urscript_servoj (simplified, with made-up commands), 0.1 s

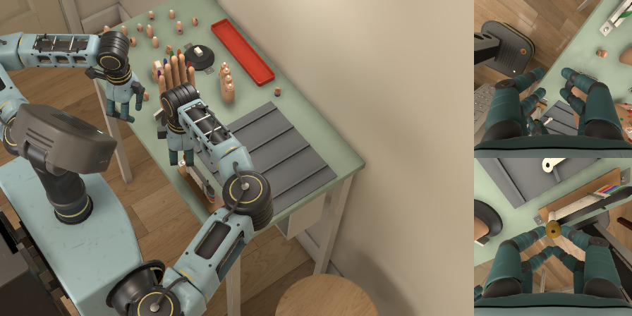R joints 92 -13 -97 75 98 -81 -155, 357 163 865, -8 3 -100, -47 -88 1, 17, tips 18 -16 130, 19 17 131, -19 5 130, -19 -5 130. L joints 121 97 -118 137 89 -94 -106, 319 335 900, 0 0 -100, 84 54 0, 23, tips 19 20 131, 19 -20 131, -19 -20 131, -19 19 131. Torso joints 627. Base. Camera -35 -615 2227, 31 43 -85, 80 -59 -1
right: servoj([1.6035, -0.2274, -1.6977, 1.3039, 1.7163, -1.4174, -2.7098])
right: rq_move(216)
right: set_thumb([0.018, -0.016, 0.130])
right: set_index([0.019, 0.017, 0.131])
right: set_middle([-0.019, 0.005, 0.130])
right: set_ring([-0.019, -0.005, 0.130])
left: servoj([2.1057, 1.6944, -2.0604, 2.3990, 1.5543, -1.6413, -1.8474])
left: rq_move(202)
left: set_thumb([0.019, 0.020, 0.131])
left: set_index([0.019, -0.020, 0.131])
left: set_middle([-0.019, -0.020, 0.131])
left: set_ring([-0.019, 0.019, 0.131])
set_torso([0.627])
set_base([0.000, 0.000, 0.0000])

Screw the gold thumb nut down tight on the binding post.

right: servoj([1.6047, -0.2274, -1.6978, 1.3046, 1.7166, -1.4135, -2.6483])
right: rq_move(251)
right: set_thumb([0.018, 0.005, 0.120])
right: set_index([0.019, -0.015, 0.112])
right: set_middle([-0.019, -0.024, 0.109])
right: set_ring([-0.019, 0.024, 0.108])
left: set_middle([-0.019, -0.019, 0.131])
